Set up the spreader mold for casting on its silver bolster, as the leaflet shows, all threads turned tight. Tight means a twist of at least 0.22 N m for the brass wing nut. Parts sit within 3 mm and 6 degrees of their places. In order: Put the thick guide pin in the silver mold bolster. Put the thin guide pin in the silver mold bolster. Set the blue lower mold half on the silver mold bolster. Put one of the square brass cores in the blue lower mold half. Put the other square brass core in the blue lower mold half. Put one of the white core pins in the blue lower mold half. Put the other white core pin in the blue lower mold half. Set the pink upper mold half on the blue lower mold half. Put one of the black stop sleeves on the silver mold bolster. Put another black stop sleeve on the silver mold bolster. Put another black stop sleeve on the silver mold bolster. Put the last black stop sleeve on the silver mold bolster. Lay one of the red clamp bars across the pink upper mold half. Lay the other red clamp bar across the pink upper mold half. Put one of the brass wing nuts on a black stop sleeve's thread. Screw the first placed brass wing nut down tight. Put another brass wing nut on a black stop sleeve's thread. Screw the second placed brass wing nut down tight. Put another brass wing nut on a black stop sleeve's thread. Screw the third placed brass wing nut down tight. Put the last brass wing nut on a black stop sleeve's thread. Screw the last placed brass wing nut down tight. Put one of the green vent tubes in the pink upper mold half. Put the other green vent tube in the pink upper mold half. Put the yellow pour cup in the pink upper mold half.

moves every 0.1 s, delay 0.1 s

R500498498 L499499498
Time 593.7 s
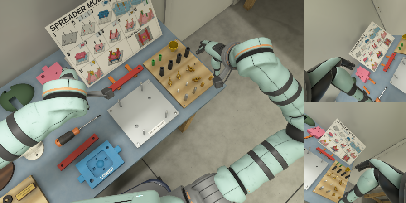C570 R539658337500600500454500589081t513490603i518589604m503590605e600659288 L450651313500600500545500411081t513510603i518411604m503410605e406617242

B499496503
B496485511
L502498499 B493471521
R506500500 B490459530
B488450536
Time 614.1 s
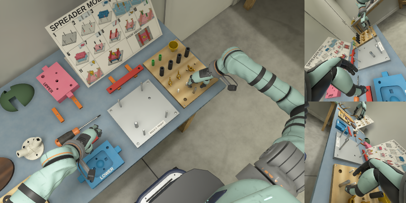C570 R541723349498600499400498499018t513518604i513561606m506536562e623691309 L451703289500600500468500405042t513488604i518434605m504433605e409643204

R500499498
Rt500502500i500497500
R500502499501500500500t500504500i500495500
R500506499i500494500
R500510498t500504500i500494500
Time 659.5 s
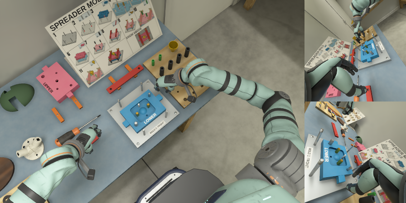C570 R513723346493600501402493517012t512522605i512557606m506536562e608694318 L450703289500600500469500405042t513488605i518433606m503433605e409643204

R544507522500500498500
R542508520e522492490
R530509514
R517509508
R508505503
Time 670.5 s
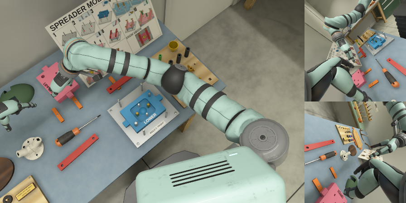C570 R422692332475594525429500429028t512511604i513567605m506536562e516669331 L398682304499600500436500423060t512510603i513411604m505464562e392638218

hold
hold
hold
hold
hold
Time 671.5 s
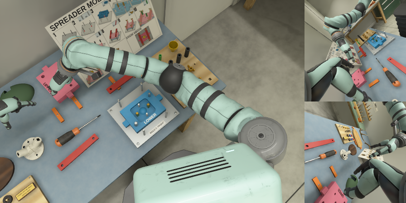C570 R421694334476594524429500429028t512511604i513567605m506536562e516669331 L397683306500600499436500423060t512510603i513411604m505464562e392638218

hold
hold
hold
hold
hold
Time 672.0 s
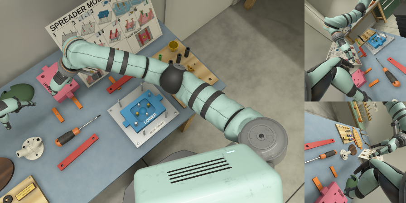C570 R421693334476594524429500429028t512511604i513567605m506536562e516669331 L397683306500600499436500423060t512510603i513411604m505464562e392638218

R502500499 L502500500
R502506500e498508500 L502506500e498517503
R502514500e498517503 L501514500e496531503
R501521500e498524505 L501521500e496536503
R500524501499500500500e498526504 L501524501e496535503
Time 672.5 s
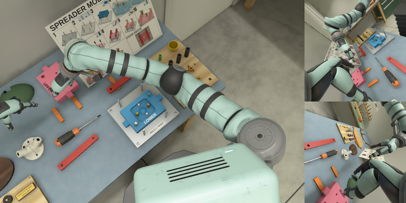C570 R421699334476594524429500429028t512511604i513567605m506536562e516676332 L397688306500600499436499423060t512510603i513411604m505464562e391648218

R501522500e498525505 L501522500499500500500e496531503
R502518499500500500500e498523506 L501518499e496527503
R503517499e498523507 L502517499e496527502
R502519500e498524507 L502519499e496528502
R501519500e498524507 L502519500e496527503
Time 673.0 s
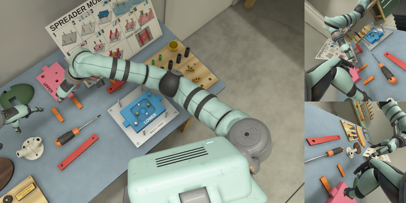C570 R421711334476594523429500429028t512511604i513567605m506536562e516690336 L397701306500600499436499423060t512510603i513411604m505464562e389664219

R501518500e498523508 L502518500e496526503
R502517499e498522509 L501517500e496526502
R502516499e498522509 L501517499e496526502
R502516499e498521510 L502516499e496526502
R502513499e498519511 L502513499e496524502
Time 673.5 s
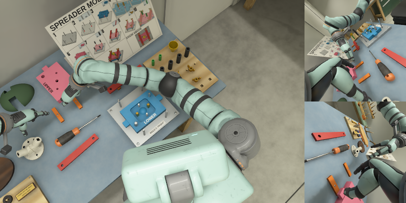C570 R421722335476594523429500429028t512511604i513567605m506536562e515703341 L397712306500600499436499423060t512510603i513411604m505464562e387678219

R502507499e497514512 L502507499501500500500e496521502
R502500499e498505508 L502500499e498513502
R502496499501500501500
hold
R502500499500500500500
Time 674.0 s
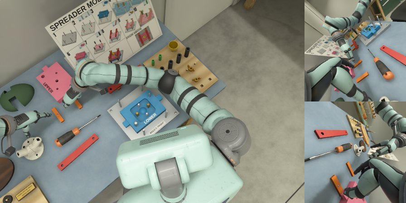C570 R421725334475594524429500429028t512511604i513567605m506536562e515706345 L397714306500600500436500423060t512510603i513411604m505464562e385682218

hold
L501500500
hold
R502499499
hold
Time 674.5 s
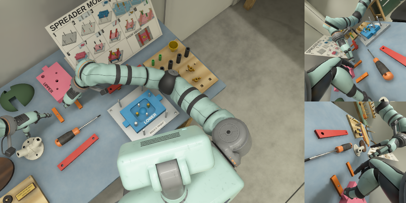C570 R421725334476594524429500429028t512511604i513567605m506536562e515706345 L397714306500600499436500423060t512510603i513411604m505464562e386683218

hold
hold
hold
hold
hold
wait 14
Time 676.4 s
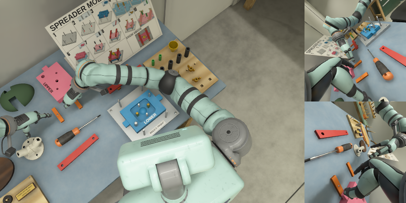C570 R421725334476594524429500429028t512511604i513567605m506536562e515706345 L397714306500600499436500423060t512510603i513411604m505464562e385683218

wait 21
R497501505
R492505512
R486508519
R483511522500500500500
R488513516
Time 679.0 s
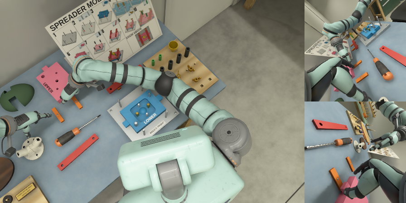C570 R415729342476594523430500429028t512511604i513567605m506536562e510704341 L397714306500600499436500423060t512510603i513411604m505464562e385683218

R495513508
R500507503
hold
R502498500
R501498500500500500500
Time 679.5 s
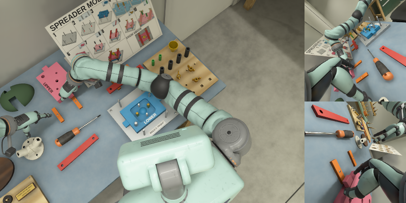C570 R413733344476594524429500429028t512511604i513567605m506536562e509705340 L397714306500600499436500423060t512510603i513411604m505464562e385683218

hold
hold
hold
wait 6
R502501499t500505500i500495500 Lt500491502i500510502
R502505499 Lt500485502i500516502
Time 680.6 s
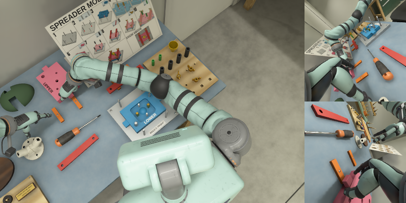C570 R413734344476594524429500429027t513512604i513567606m506536562e509705340 L397714306500600499436500423058t513509604i513413604m505464562e385683218

R502507499t500505500i500495500 Lt500485501i500516501
R503507499t500504500i500494500 Lt500489500i500505500
R503504499501500501500t500504500i500494500 Lt500499500i500504500
Ri500494500 Lt500500499i500501500
R501498499500500500500t500504500i500494500 Lt500494500i500508500m500500499
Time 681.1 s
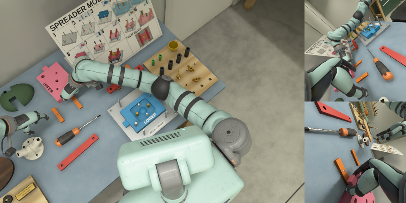C570 R413737344475594524430500429016t513519604i513558606m506536562e509707339 L397714306500600499436500423037t513495605i513428605m505464562e385683218

Rt500504500i500496500 Lt500500499i500501500m500499500
R502498500t500504500i500499499 Lt500498500i500502500m500499500
Rt500504500 Li500498500m500500501
Rt500507498i501489497m500500499
Rt501515496i503479494m500500497
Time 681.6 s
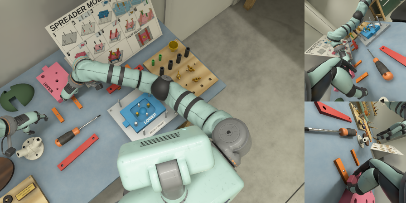C570 R413737344476594524430500429011t513523604i513556605m506536562e509707339 L397714306500600499436500423033t513492604i513430605m505463563e385683218

Rt502522492i505473490
Ri504476490m500500497
Rt502524491i504476490m500500497
hold
R501494500498500498500m500500497
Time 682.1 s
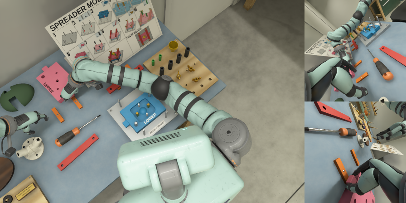C570 R413737344476594524429500429009t513523604i515553606m506536558e509707339 L397714306500600499436500423033t513492605i513430605m505463563e385683218

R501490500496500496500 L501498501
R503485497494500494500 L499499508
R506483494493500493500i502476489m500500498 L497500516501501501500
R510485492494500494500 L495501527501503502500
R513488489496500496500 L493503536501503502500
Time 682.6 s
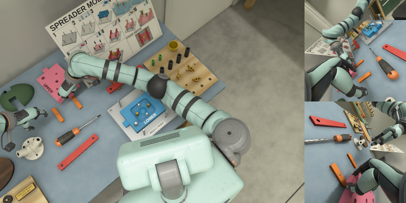C570 R415731342486598514429500429010t512523604i513553605m506537554e506701339 L395715313499600500435500424033t513492605i513430605m505463563e385685226

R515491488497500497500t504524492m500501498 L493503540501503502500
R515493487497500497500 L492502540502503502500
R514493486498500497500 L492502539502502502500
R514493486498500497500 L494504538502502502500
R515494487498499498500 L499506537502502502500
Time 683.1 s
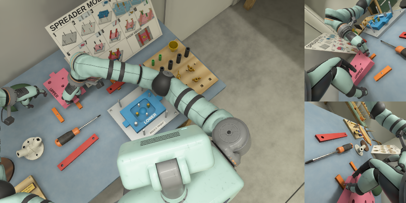C570 R422728335491599510429500429002t514528603i514546603m506537553e511703342 L390718335498600502431500428033t513492605i513430605m505463563e391688250

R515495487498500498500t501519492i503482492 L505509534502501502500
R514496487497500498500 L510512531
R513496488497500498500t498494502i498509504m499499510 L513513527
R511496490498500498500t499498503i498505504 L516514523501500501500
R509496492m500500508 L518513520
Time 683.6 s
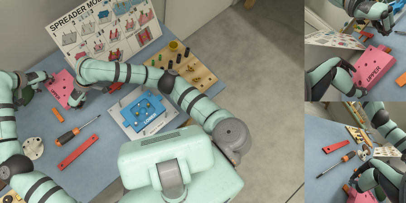C570 R429726329494600506429500429000t513531603i514545605m505536560e515705345 L394725352497600503430500429033t513492605i513430605m505463563e400690267

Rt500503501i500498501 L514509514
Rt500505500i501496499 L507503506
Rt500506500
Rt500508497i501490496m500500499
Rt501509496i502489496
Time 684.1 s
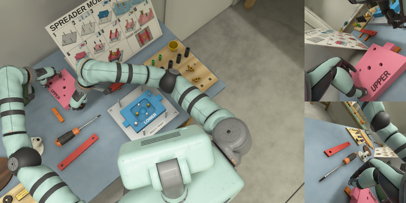C570 R430726328495600505429500429000t513535605i514544605m505537562e516706345 L398728356497600504430500429033t513492605i513430605m505463563e402691270

Rt500499498i500499499
Rt500485500i499515501m500500501
Rt500478501i498522501
Rt500481501i499522500
hold
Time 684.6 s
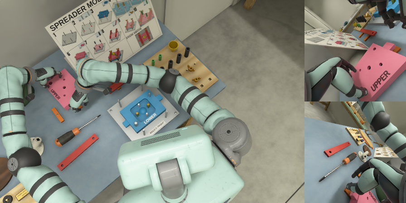C570 R430726328495600505429500429020t513517605i513561606m505537562e516706345 L398728356497600504430500429033t513492605i513430605m505463563e402691270

hold
hold
hold
hold
R501498500501500501500
R498498504502500502500
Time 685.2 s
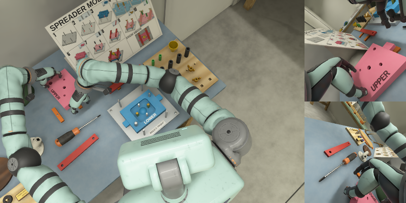C570 R430726328494600506429500429027t513512605i513567605m505537563e516706345 L398728356497600504430500429033t513492605i513430605m505463563e402691270

R494499507503500503500
R492499508505501504500
R492499509505501505500
R492498509505500505500
R493499509505500505500
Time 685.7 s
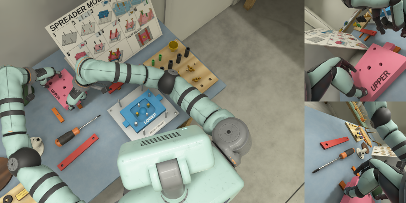C570 R425726333487598514429500430027t513512605i513567605m505537563e514705344 L398728356497600504430500429033t513492605i513430605m505463563e402691270

R493501508505501504500
R495504506504501504500
R498506503
R500507501
R501504500
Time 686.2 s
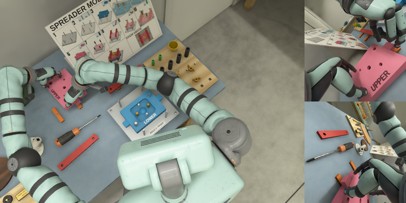C570 R422729336482597519428501430027t513512605i513567605m505537563e514707343 L398728356497600504430500429033t513492605i513430605m505463563e402691270

hold
hold
R502502499t500506500i500496500
R502507500t500507500i500495500
R502509500
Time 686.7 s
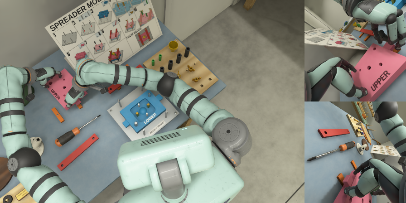C570 R422732336482597519428501430022t513516605i513564605m505537563e514709343 L398728356496600504430500429033t513492605i513430605m505463563e402691270

R502508499t500505500i500496500
Rt500505500i500496500
Ri500496500
R501498500t500505500i500496500
Rt500505499i500496500
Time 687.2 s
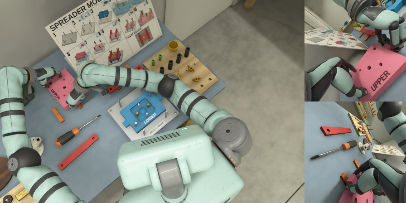C570 R422734336482597519428501430012t513522605i513558605m505537563e515710342 L398728356496600504430500429033t513492605i513430605m505463563e402691270

Rt500500499i500496500
Rt500506498i500496499
Rt501517494i502485495m500500498
Rt503528489i504475490m500500497
Rt503530487i504473488
Rm500500497
Ri505473488
R501496499499500499500m500500497
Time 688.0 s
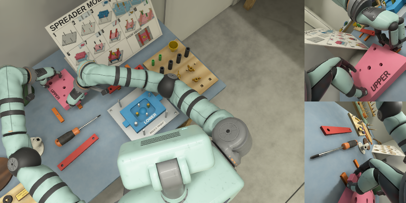C570 R422734336482597519428500430008t513526604i514556605m506537558e515710342 L398728356497600504430500429033t513492605i513430605m505463563e402691270

R501494500498499498500
R500492500498499498500
R500492500498500497500m500500498
R500492500498500497500
R501494501498500498500
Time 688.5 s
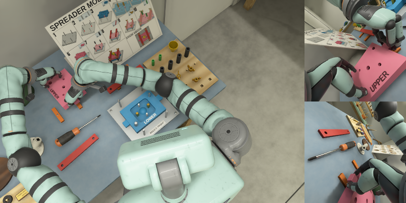C570 R421732336487598515429501430008t513526604i513556605m506537555e512706342 L398728356496600504430500429033t513492605i513430605m505463563e402691270

Rm500500498
R502497500
hold
hold
R504496496
R507496494499500499500
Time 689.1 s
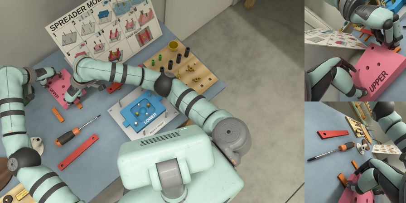C570 R421731337488598514429501430008t513526604i513556605m506537553e512706342 L398728356497600504430500429033t513492605i513430605m505463563e402691270

R509495492498500498500
R510494490498500498500
R511493490498500498500
R511493491497500498500 L503498499
R510493491497500497500 L505500501499501500500
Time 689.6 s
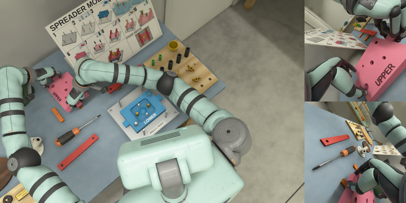C570 R426729332491599511429501430008t513526604i513556605m506537553e515706344 L398728356497600504430500429033t513492605i513430605m505463563e402691270

R509493490497500497500 L507502503499502499500
R509493491497500498500 L508502504499502499500
R508494494498500498500 L509501504
R505496496 L506499502500501500500
hold
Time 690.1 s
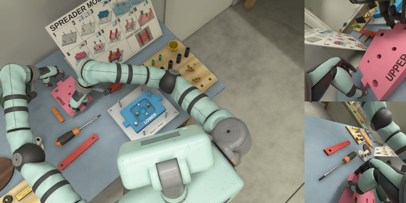C570 R430727328495600506429501430008t513526604i513556605m506537553e516706345 L401730358498600502428500431033t513492605i513430605m505463563e406691274

hold
L502499498
hold
hold
L502498498
R501498499
